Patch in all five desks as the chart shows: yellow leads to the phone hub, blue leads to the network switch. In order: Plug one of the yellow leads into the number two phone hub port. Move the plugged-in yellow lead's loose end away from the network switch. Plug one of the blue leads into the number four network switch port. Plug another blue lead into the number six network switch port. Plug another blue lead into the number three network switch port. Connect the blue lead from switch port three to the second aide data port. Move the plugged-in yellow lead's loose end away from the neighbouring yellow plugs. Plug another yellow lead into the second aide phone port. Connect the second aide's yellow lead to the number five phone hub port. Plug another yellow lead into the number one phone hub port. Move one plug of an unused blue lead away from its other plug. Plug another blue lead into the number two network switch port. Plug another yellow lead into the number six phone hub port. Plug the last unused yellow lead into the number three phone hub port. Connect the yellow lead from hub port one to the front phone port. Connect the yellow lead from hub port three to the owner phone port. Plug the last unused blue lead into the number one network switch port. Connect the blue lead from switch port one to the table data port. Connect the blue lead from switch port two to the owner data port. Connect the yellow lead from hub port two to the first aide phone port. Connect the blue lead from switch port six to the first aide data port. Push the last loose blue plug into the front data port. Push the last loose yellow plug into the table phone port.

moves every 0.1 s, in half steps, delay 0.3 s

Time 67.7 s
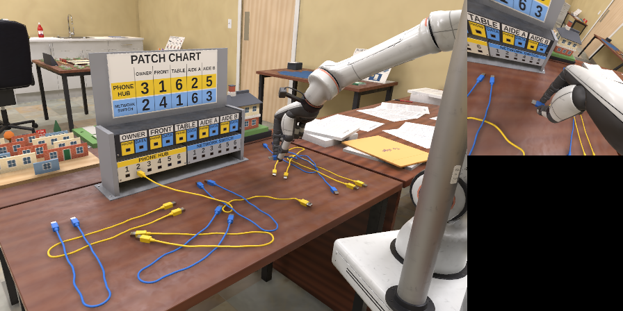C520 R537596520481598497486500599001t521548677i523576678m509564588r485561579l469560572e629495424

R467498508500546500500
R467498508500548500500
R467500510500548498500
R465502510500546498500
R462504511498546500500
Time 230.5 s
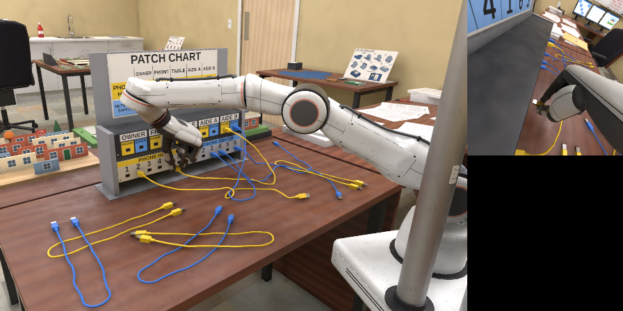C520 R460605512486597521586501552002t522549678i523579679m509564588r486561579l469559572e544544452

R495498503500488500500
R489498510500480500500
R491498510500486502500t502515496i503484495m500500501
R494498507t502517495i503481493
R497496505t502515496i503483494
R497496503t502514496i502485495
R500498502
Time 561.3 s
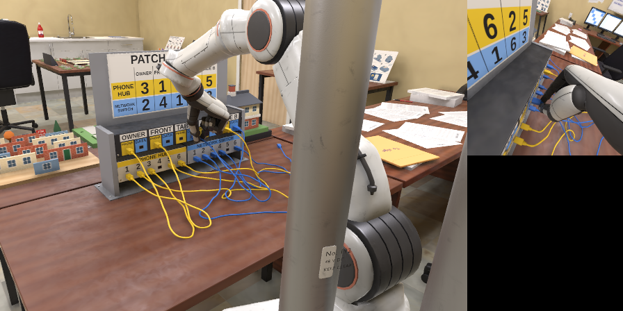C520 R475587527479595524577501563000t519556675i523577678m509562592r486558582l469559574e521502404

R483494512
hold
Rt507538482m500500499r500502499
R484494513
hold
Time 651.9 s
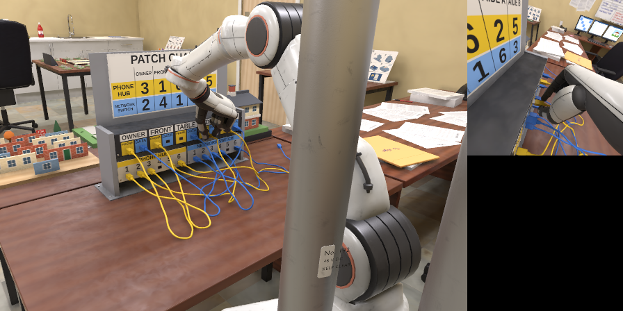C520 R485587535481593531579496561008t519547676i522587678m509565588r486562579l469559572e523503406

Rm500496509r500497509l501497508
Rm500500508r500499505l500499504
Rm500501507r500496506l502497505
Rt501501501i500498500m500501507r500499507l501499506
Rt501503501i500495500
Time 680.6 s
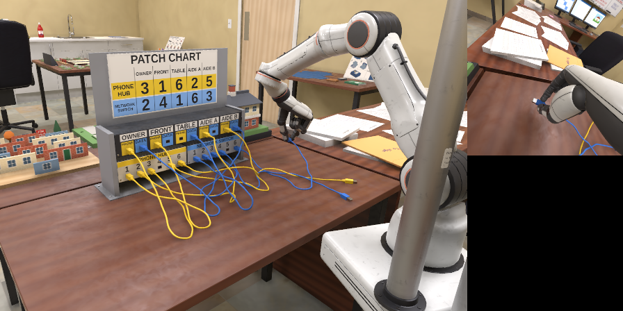C520 R557602581494598519594500533000t522553675i524581677m509564589r486561580l469560572e582504471

Rt503513496i499488496
R502500499m500500499r499500500
Rm500500501l501500501
Rt503516495i502486495
hold
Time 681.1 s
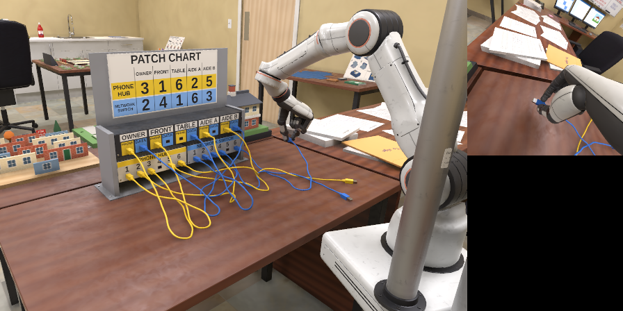C520 R557602581494598519594500533000t523552676i523582677m509565587r486562578l468560571e582504471

R502506499
R502516499
R502528499
R500538498
R500542498
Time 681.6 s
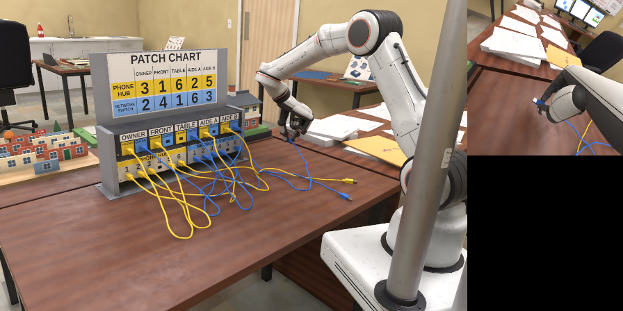C520 R557604581494598518594500533000t523552676i523582677m509565588r485562579l468560572e582504472

R500540498
R502530499
R502520499
R502510499
hold
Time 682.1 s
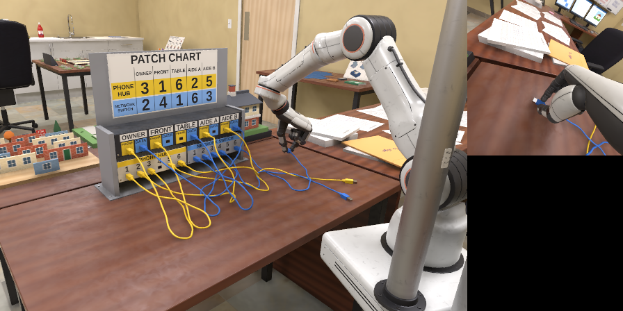C520 R557615581494598519594500533000t523552676i523582677m509565588r485562579l468560572e580507475

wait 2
R502500499
R502504499
R500508498
R500508498
R502506499
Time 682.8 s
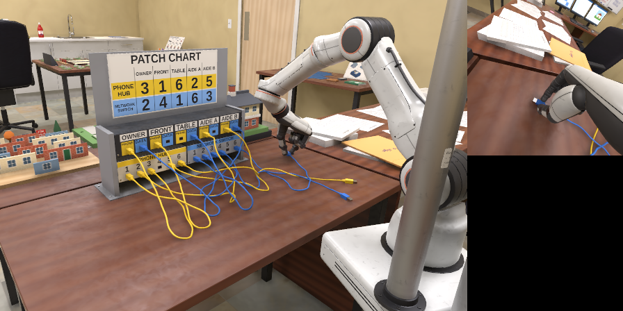C520 R557616581494598519594500533000t523552676i523582677m509565588r485562579l468560572e580508475

R502506499
R502506499
R500506498
R502498499t503519494i503482494m500500501r500499500
hold
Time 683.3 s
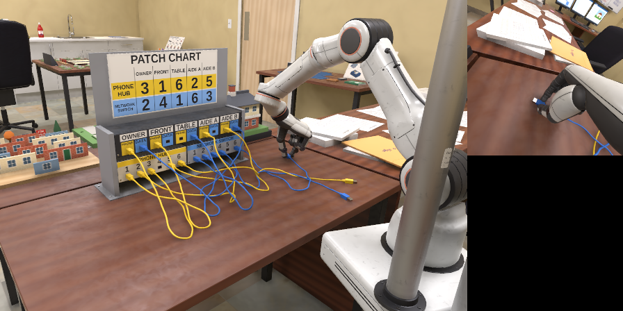C520 R557619581494598519594500533000t523552676i523582677m509565588r485562579l468560572e579508476

hold
Ri502481493
hold
hold
R500498498t502513496i502487495
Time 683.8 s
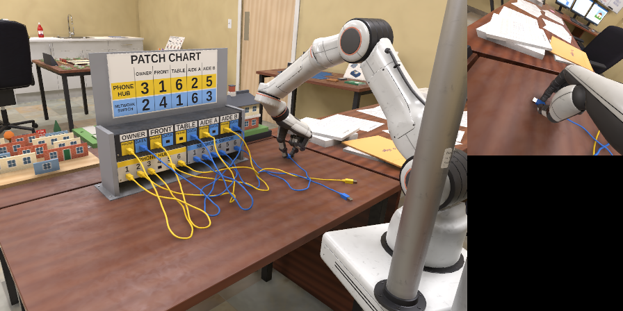C520 R558618581494598519594500533000t523552676i523582677m509564589r485561579l468560572e580508476

Rt501506498i501494498
Rt500499500i500501500l500500501
Rl500500501
Rt500499500i500501500l501500500
Rt500498500i499502500l501500500
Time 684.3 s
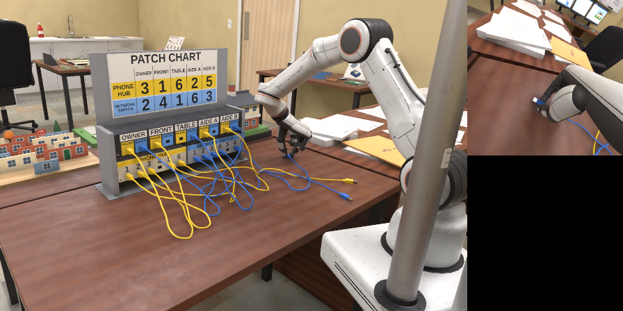C520 R557618581494598519594500533001t523551676i523583677m509565589r485561579l468560572e579508476

Rt500496500i499503500
Rt499490500i499509500m500497505r500498506l501497504
Ri499507500m500495508r500498505l502495505
Rm500499507r500497510l501498505
Rm500500505r500500506l501499503
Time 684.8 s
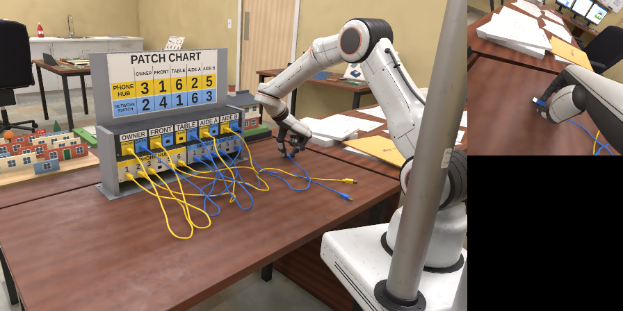C520 R557618581494598519594500533011t522544676i522590677m509563591r485560582l469558574e579508476

R502498500499504504500m500500503r500500505l500501505
R502500500499506506500m500500503r500500503
R504504501499504504500m500500503r500500503l500501504
R506504500500502502500m499500503r500500503l501500502
R500498498500500500500i500500501m499500503r500499502l501500502
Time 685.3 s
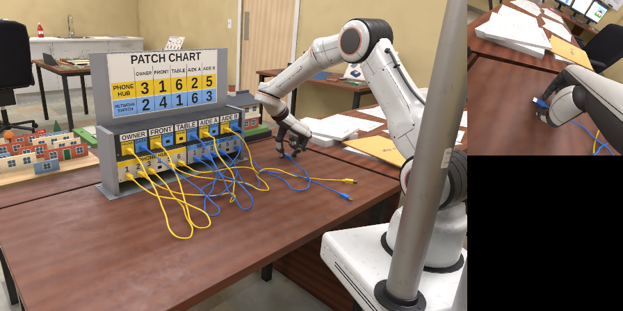C520 R557619581492598518595502531015t522540676i521593678m510561599r486558591l469557581e580508476

R499498498500500500500m499500503r500499502l501499501
Rm500500503l501499501
Rm500501503l501499501
hold
R502500499m500501502
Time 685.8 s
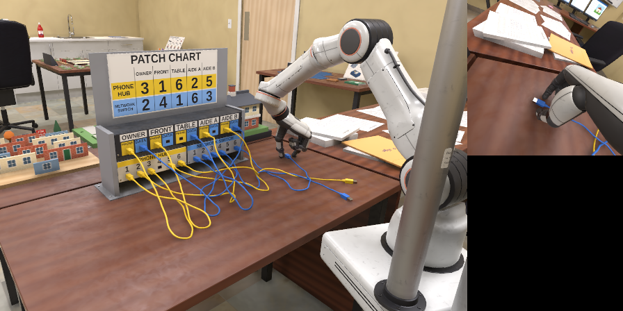C520 R557618581492598518595502530015t522540676i522593678m509560603r486557594l470556584e580509476

Ri500497500
R504502499t499503501i500494500
R506502500500500498500i501494500m499501501
R506504500t500504500i501493499
R506504500t500505500i501493500
R506506501t500505500
R504508501t500505500i500495500m501500500
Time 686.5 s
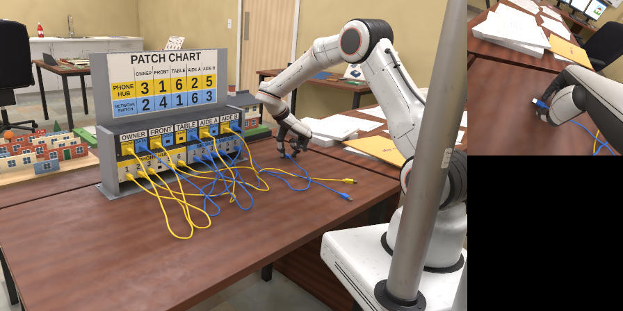C520 R558619581493598519595501530011t521543677i522588679m508562606r486557594l470555584e580509476

R500510498500502500500t500505500i500494500
R500512498500506500500t500506500i500493500
R500516498t500506500i501492500
R499518496t501505498i501494497m500500499r500500499
R501520496t501510496i502489495m500500496r500500496l500501497
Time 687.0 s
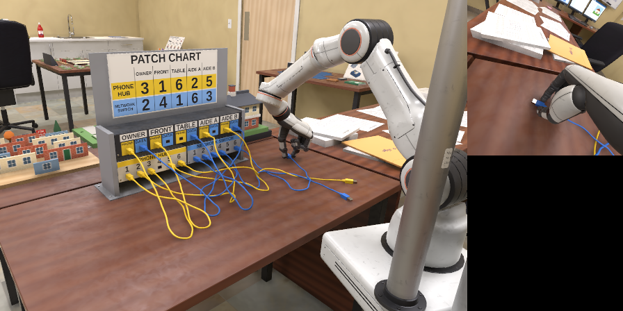C520 R559618581494598519596501529003t521548677i522581679m509562606r486557594l470555584e580509477

Rt502515495i503484493m500499495l501500496
Rm500500495r500500496l501501496
Rm500500495r500500496l501501496
R497516497t502516495i503481494m500500496r500500496
R497506497t503528490i505470488m500500496r500501496l500501497
